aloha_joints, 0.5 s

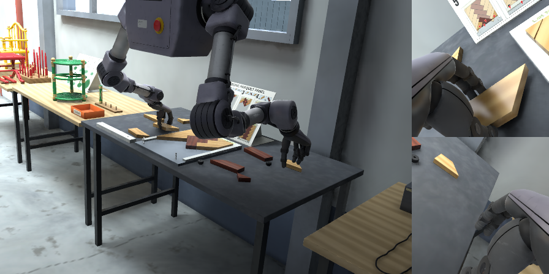R joints -37 21 129 7 -54 16, 292 -331 145, 0 0 -100, 100 0 0, 56, tips 15 11 124, 24 82 125, 5 82 125, -11 40 66, -27 38 59. L joints -10 35 79 37 -29 1, 408 536 37, 7 1 -100, -99 -13 -7, 44, tips 15 -17 124, 23 -76 126, 5 -76 126, -11 -40 60, -27 -38 55. Torso joints 610. Base. Camera -800 -1013 613, 67 68 -30, 73 -68 7
[-0.181, 0.615, 1.371, 0.638, -0.514, 0.013, 0.46, 0.015, -0.017, 0.124, 0.023, -0.076, 0.126, 0.005, -0.076, 0.126, -0.011, -0.040, 0.060, -0.027, -0.038, 0.055, -0.644, 0.367, 2.252, 0.121, -0.951, 0.282, 0.58, 0.015, 0.011, 0.124, 0.024, 0.082, 0.125, 0.005, 0.082, 0.125, -0.011, 0.040, 0.066, -0.027, 0.038, 0.059, 0.610, 0.000, 0.000, 0.000]

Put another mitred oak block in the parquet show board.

[-0.342, 0.487, 1.671, 0.017, -0.710, 0.706, 0.31, 0.016, -0.036, 0.121, 0.022, -0.066, 0.124, 0.005, -0.067, 0.123, -0.011, -0.041, 0.057, -0.027, -0.039, 0.052, -0.644, 0.367, 2.252, 0.121, -0.951, 0.282, 0.59, 0.015, 0.011, 0.124, 0.023, 0.082, 0.125, 0.005, 0.082, 0.125, -0.011, 0.040, 0.066, -0.027, 0.038, 0.059, 0.610, 0.000, 0.000, 0.000]
